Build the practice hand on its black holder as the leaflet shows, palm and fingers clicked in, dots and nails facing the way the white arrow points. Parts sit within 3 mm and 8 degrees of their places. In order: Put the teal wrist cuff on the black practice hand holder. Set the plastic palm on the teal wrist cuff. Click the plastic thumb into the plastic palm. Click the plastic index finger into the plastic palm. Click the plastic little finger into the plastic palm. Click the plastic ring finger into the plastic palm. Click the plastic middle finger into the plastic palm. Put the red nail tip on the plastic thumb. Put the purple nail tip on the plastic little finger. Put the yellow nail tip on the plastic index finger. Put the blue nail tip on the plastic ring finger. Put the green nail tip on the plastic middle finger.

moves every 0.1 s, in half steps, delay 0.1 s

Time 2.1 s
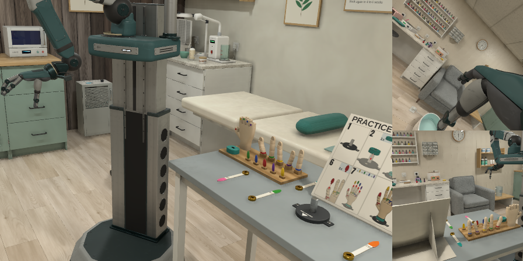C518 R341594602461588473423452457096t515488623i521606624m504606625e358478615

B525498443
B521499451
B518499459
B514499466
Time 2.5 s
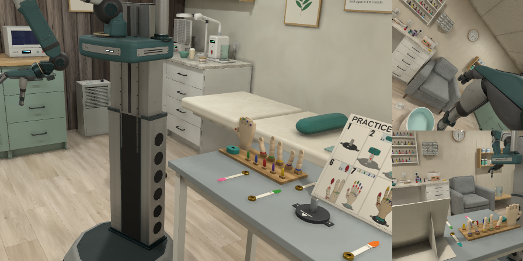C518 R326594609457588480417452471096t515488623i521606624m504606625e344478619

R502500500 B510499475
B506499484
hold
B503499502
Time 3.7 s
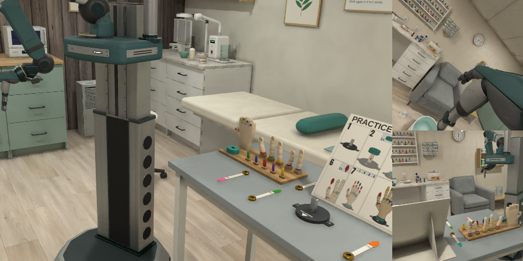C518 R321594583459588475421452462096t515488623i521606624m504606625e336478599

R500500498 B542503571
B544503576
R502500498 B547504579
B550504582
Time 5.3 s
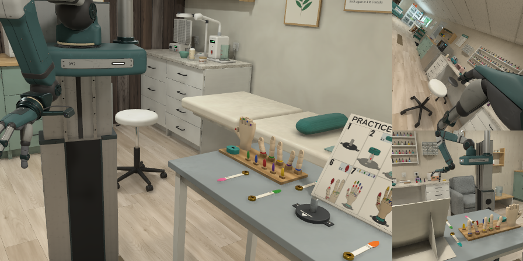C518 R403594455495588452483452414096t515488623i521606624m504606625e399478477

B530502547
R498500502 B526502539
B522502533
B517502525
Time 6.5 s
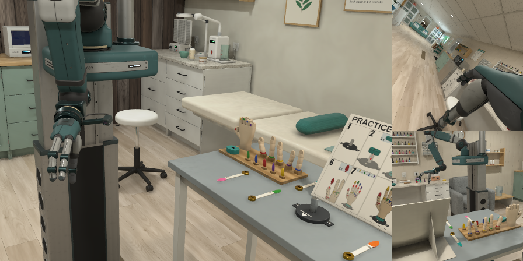C518 R440594440508588453506452412087t515496625i521597626m504598625e432478460

R609500496500470500500t500509501m500497500
R611498498500470500500t500503500i500497500m500497500
R610498504500470500500t500512500i500493500m500496500
R610500510500472500500t500498500i500501500m500499500
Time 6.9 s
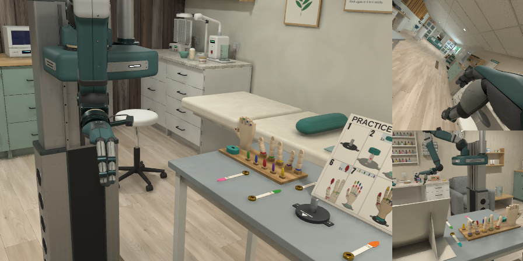C518 R463594439518588455525452416071t515505625i521590626m504591625e448476465

R607500518500472500500t500497500i500501500m500499500
R606498526500472500500
R605498534500472500500
R603500540500472500500
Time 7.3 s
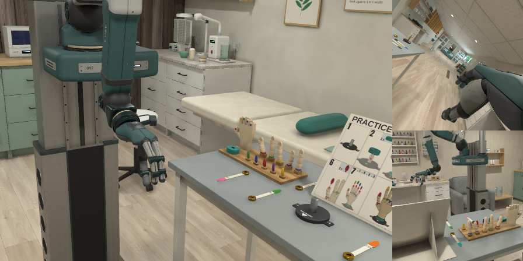C518 R486594443526588460543452423070t515504625i521590626m504590625e462474472

R600500548500474500500
R597500553500474498500
R593500561500474500500
R588498567500474500500
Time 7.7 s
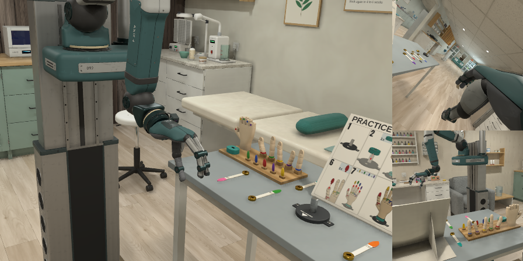C518 R507594453533588466557452433071t515504625i521590626m504590625e474473481

R584498570502474500500
R581500574500474500500
R577500582500474500500
R570500587500474500500
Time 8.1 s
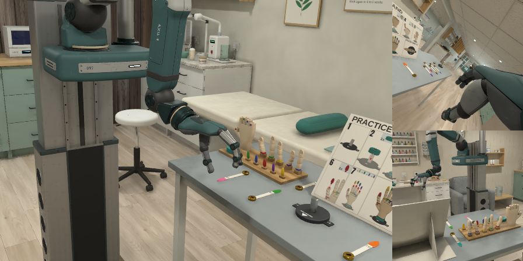C518 R525594468539588472570453446071t515504625i521590626m504590625e484473491

R564500590500474500500
R560500592500474500500
R555500596502476498500
R551500599502474498500
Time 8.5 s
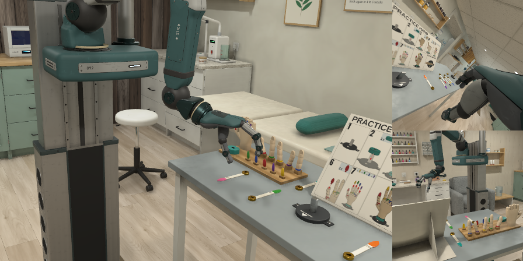C518 R539594487543588480579453460071t515504625i521590626m504590625e492473504

R545500601500474500500
R540498604500474500500
R534498606500474500500
R528500607500476500500
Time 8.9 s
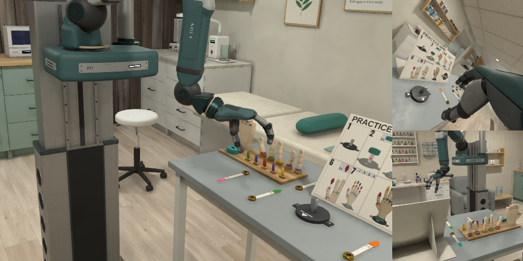C518 R549594509546588488585453476071t515504625i521590626m504590625e498473517

R520500608500476500500
R516500610500476500500
R509500611500476500500
R505500611500476500500
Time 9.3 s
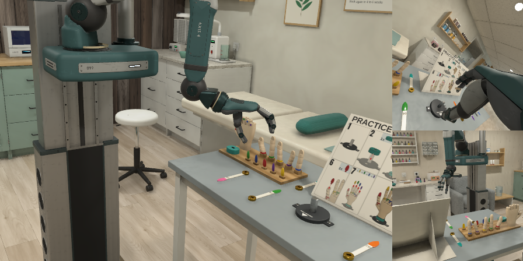C518 R553594532547588497588453492071t515504625i521590626m504590625e500473531

R500500610500476500500
R494498610500476500500
R488498609500476500500
R483500611502476500500
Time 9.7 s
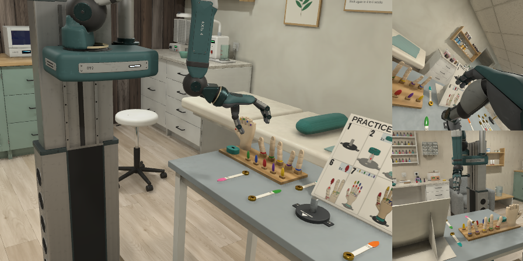C518 R553594555547588505588453509071t515504625i521590626m504590625e500473544

R479500611502476500500
R474500608500476500500
R468500605500474500500
R462500603500476500500
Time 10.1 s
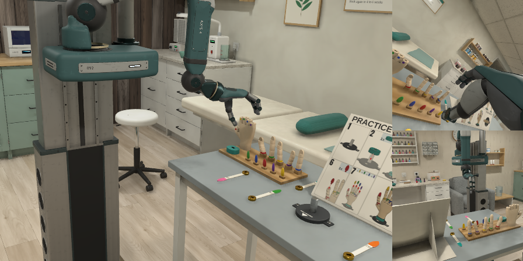C518 R548594578545588513585453524071t515504625i521590626m504590625e498473558

R458500602500476500500
R454498602500476500500
R454498602500476500500
R456500598500476500500
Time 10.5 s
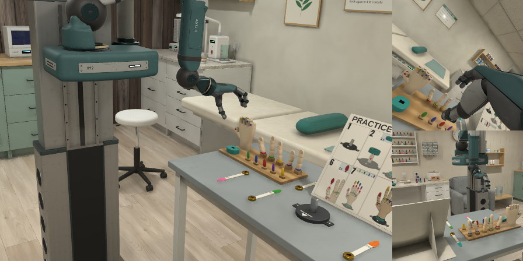C518 R539594600542588521579453540071t515504625i521590626m504590625e493473571

R462500581500480500500
R470500561502486500500
R482498537502492500500
hold
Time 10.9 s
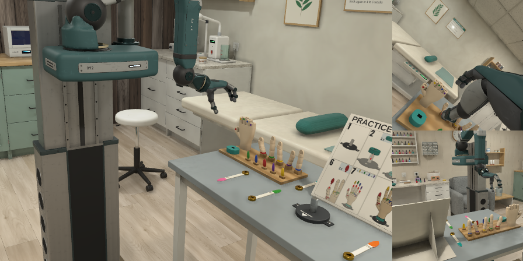C518 R533594616539588526573453549071t515504625i521590626m504590625e488473580

hold
hold
hold
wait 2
R506516503495500506500
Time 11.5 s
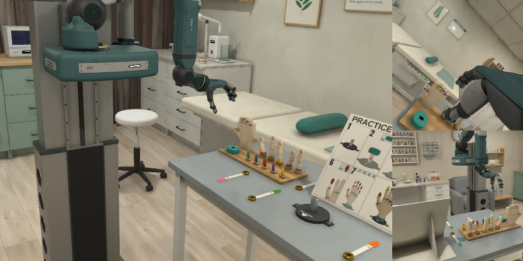C518 R532594617539588527573453550071t515504625i521590626m504590625e487473581

R511534507491500511500
R515548511488500517500
R517554514488500519500
R517558512486500521500
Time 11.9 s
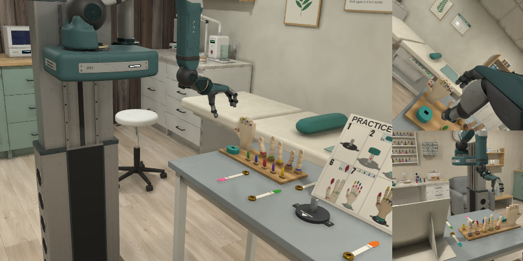C518 R534601618532592522576461552071t515504625i521590626m504590625e488475582

R519558512486500521500
R519558512486500521500
R519558514486500521500
R519556514486500521500
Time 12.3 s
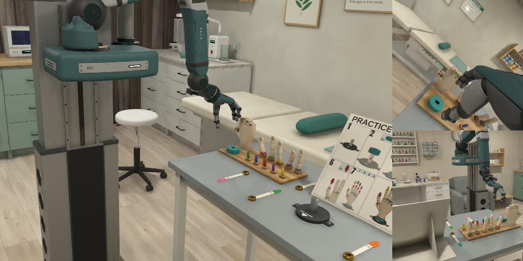C518 R538614620517598512581479555071t515504625i521590626m504590625e491483584

R517554512486500519500
R515546509489500515500
R511534507491500511500
R506516503495500506500
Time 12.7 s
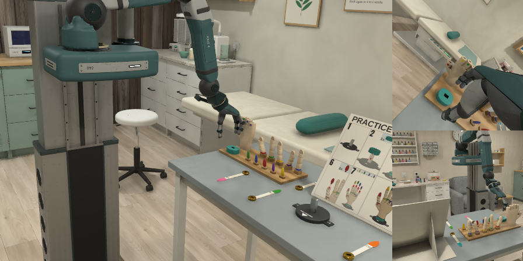C518 R541626623503600502582497557071t515504625i521590626m504590625e493491585

hold
hold
R498500500
hold
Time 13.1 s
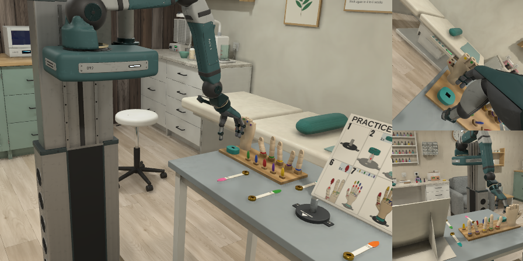C518 R542628623500600500582500557071t515504625i521590626m504590625e494493586

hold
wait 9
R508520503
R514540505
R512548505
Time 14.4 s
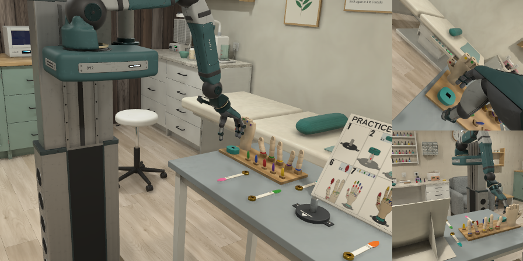C518 R542630623500600500582500557071t515504625i521590626m504590625e494495586

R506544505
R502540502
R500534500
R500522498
